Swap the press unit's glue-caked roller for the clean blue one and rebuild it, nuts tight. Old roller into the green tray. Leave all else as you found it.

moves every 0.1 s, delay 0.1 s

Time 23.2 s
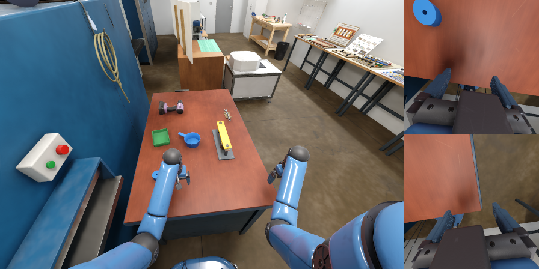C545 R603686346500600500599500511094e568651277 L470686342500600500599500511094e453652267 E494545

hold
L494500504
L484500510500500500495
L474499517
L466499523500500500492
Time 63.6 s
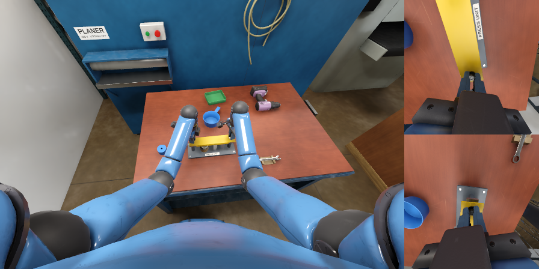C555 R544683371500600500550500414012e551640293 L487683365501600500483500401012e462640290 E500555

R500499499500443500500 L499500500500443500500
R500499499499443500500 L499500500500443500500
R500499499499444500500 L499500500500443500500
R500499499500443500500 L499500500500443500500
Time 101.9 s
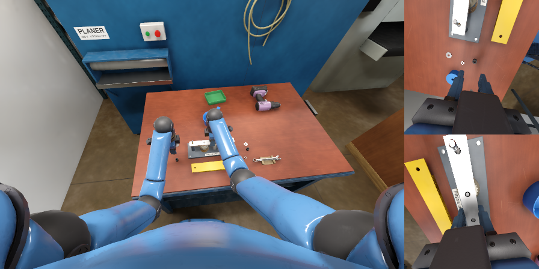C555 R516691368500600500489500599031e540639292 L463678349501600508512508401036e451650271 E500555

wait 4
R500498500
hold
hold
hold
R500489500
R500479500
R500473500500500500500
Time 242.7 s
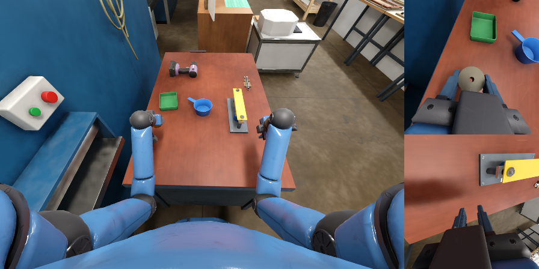C555 R574653357507592539490462592028e560648273 L440653379494576564600500509055e446649272 E500555

R500519499e500520500 L500518499e500520501
R500520500e500520500 L500519500e500520500
R500519500e500520500 L500519500e500520500
R500519500e500520500 L500519500e500520500
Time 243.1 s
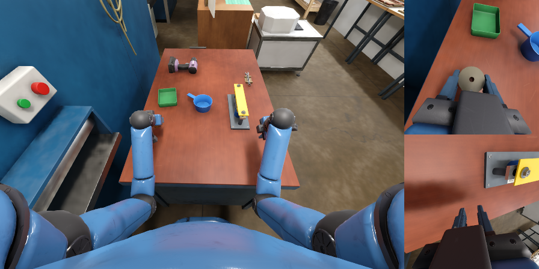C555 R574653357507592539490462592028e560648274 L440653379494576564600500509055e446649272 E500555

R500516500e500519502 L500516499e500519502
R500511500e501517504 L500511499e500517504
R500506499e500510503 L500505500e500510503
L500501500
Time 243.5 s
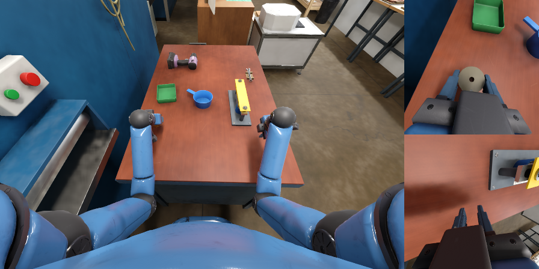C555 R574651357507592539490462592028e560648275 L440651378494576564600500509055e446649273 E500555

hold
hold
hold
R500500500 L500499502
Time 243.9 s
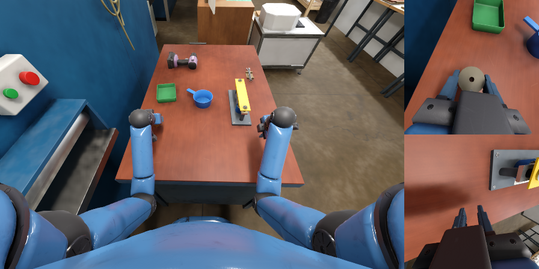C555 R574651357507592539490462592028e560649275 L440651379494576564600500509055e446649273 E500555

L501497514
L502494528
L503493541
L503492549
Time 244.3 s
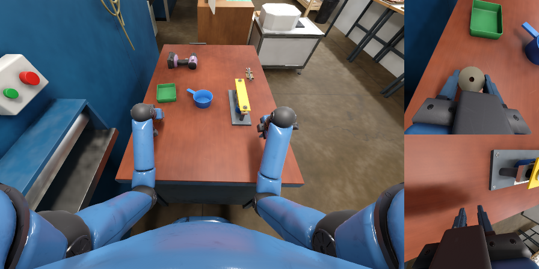C555 R574651357507592539490462592028e560649275 L441650387494577564600500509055e446647279 E500555

L503492552500499500500
L503494552500498500500
L503497552501498500500
L503498552501497500500
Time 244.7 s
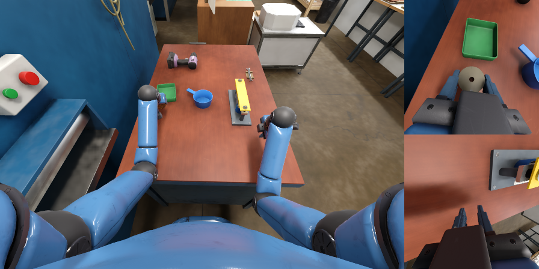C555 R574651357507592539490462592028e560649275 L442647411493577563599500511055e447636298 E500555

L503498551501497500500
L503498549501498500500
L502499540500498500500
L501498529
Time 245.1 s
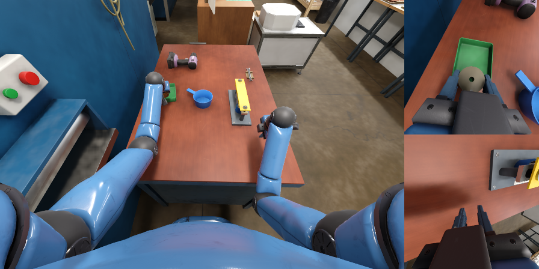C555 R574651357507592539490462592028e560649275 L443647433491577563599500514055e448619315 E500555

L501498515501499500500
hold
L500499500
hold
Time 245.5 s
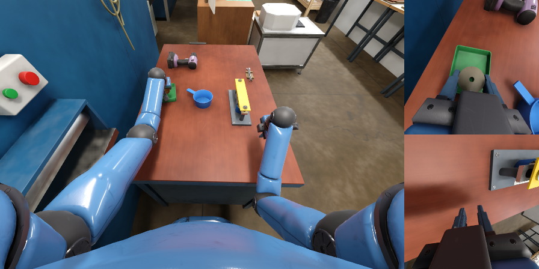C555 R574651357507592539490462592028e560649275 L444647439490577563599500516055e448610322 E500555

hold
L500511500
L500521501500501500500
L499525501
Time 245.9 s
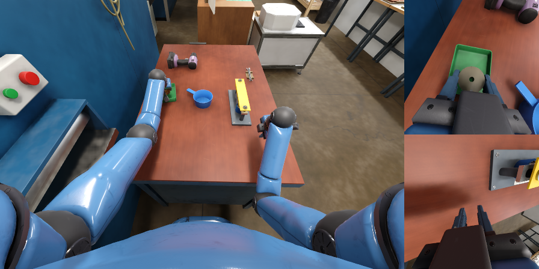C555 R574651357507592539490462592028e560649275 L444651439490577563599500516055e448610322 E500555

L499524500
L500519499
L500513499500500500512
L500506500
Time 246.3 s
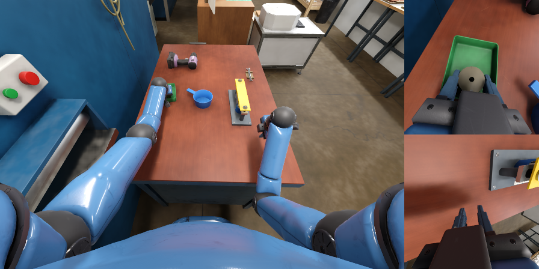C555 R574651357507592539490462592028e560649275 L443660439490577564599500515055e448609322 E500555

hold
hold
hold
hold
L501488494
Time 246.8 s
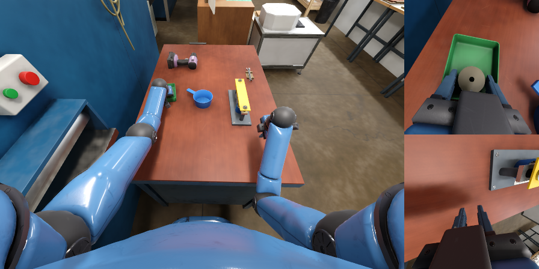C555 R574651357507592539490462592028e560649275 L443661440490577564599500515067e448609323 E500555

L502476489
L503468484
L504465478
L505470468
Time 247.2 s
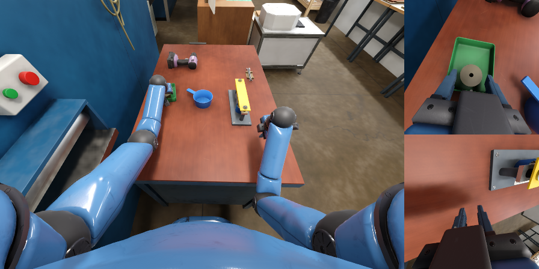C555 R574651357507592538490462592028e560649275 L444652435490576564599500515067e448615318 E500555

L506478461
L507483457
L507485455
L506486454
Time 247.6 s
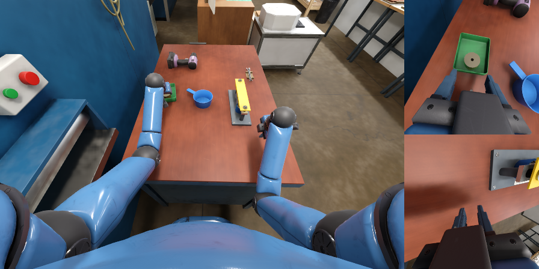C555 R574651357507592538490462592028e560649275 L447641419491576564599500515067e450628308 E500555

L506487456
L506490465
L504493476
L502497488
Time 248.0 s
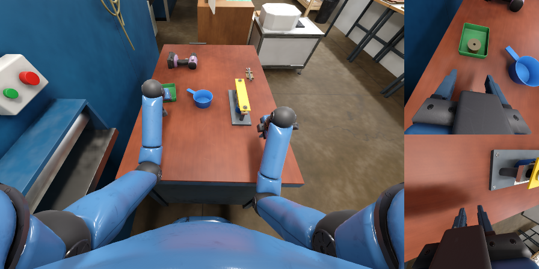C555 R574651357507592539490462592028e560649275 L449636401491576564599500515067e451637298 E500555

hold
hold
hold
hold
